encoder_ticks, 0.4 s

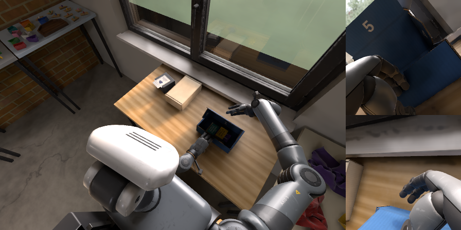R joints 69 36 -74 66 113 -51 57, 643 11 877, -48 73 -48, 75 6 -66, 66, tips 17 6 123, 27 88 125, 6 88 125, -16 88 121. L joints 0 29 -66 99 -73 -60 104, 439 18 773, 64 -3 -77, -76 3 -64, 30, tips 17 -24 124, 26 -70 124, 6 -70 125, -15 -70 121. Torso joints 651. Base. Camera 86 -89 1672, 36 38 -85, 63 -77 -7
2835,2458,1205,2799,3330,1468,2696,66,17,6,123,27,88,125,6,88,125,-16,88,121,2051,2381,1298,3171,1222,1360,3227,30,17,-24,124,26,-70,124,6,-70,125,-15,-70,121,651,0,0,2048

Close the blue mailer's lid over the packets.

2807,2450,1164,2833,3302,1541,2741,64,17,7,123,27,87,125,6,87,125,-16,87,121,2051,2381,1299,3173,1224,1361,3224,30,16,-23,124,26,-71,125,6,-69,124,-15,-70,120,650,0,0,2048
